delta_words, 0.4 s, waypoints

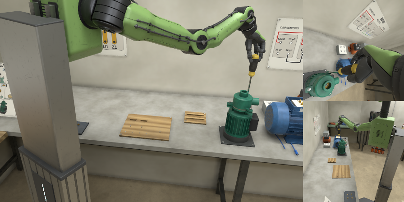R 478 381 1172, 12 96 -26, 77 8 63, 42, tips 14 18 124, 24 75 126, 7 75 125, -10 40 66. Base. Camera 767, 1 46 89, 100 -2 0

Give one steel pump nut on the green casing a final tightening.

R left 2 down 2 tipnear 11 ccw 21 tipright 14t500500500i500500500m500500500r500500500 B500500500
